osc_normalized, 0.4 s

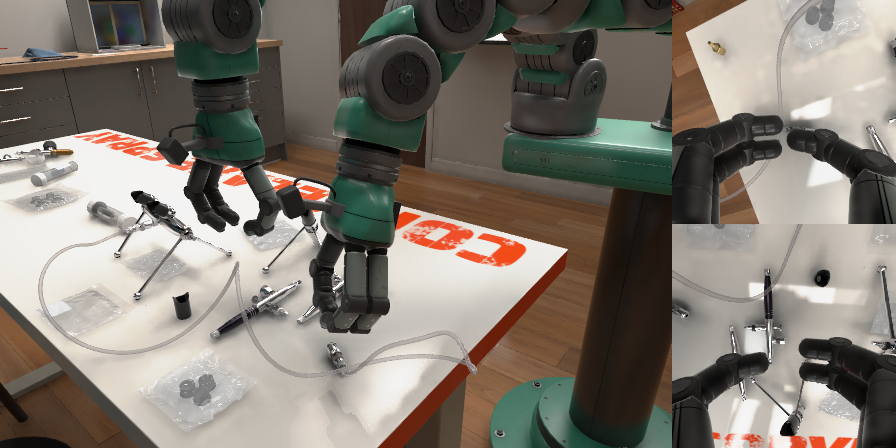R 761 -406 104, -1 0 -100, -1 -100 0, 24, tips 0 -21 129, 12 20 130, -12 20 131. L 808 -238 58, 35 -5 -94, -51 -85 -14, 3, tips 0 11 129, 12 -9 130, -12 -9 130. Camera 1137 4 345, -75 -53 -40, -57 82 -3

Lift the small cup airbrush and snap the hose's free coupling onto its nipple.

[0.040, 0.037, -0.058, 0.003, 0.000, -0.075, 0.62, 0.000, 0.000, 0.000, 0.000, 0.000, 0.000, 0.000, 0.000, 0.000, 0.019, -0.036, -0.034, -0.002, -0.007, -0.006, 0.94, 0.000, 0.000, 0.000, 0.000, 0.000, 0.000, 0.000, 0.000, 0.000]
